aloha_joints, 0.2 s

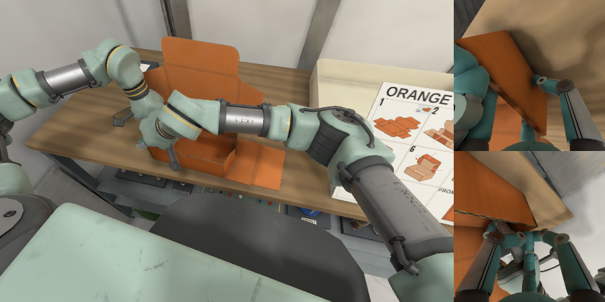R joints 74 -15 -88 95 -149 71 166, 351 339 926, 15 67 -73, -36 72 59, 0, tips 0 -1 138, 2 8 142, -7 4 143. L joints 61 69 -65 111 -120 100 100, 419 340 870, 0 -24 -97, -3 97 -24, 10, tips 0 12 145, 11 -10 143, -7 -10 144. Torso joints 340. Base. Head 19 55. Camera 92 25 1363, 54 18 -82, 32 -95 0
[1.062, 1.205, -1.130, 1.934, -2.099, 1.737, 1.746, 0.07, 0.000, 0.012, 0.145, 0.011, -0.010, 0.143, -0.007, -0.010, 0.144, 1.298, -0.261, -1.539, 1.654, -2.595, 1.236, 2.898, 0.00, 0.000, -0.001, 0.138, 0.002, 0.008, 0.142, -0.007, 0.004, 0.143, 0.340, 0.000, 0.000, 0.000, 0.325, 0.966]

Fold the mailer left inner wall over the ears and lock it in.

[1.060, 1.208, -1.126, 1.935, -2.094, 1.732, 1.746, 0.05, 0.000, 0.011, 0.144, 0.013, -0.007, 0.144, -0.009, -0.008, 0.144, 1.283, -0.264, -1.553, 1.640, -2.594, 1.232, 2.896, 0.20, 0.000, 0.013, 0.126, -0.023, -0.012, 0.116, 0.022, -0.016, 0.115, 0.340, 0.000, 0.000, 0.000, 0.324, 0.965]
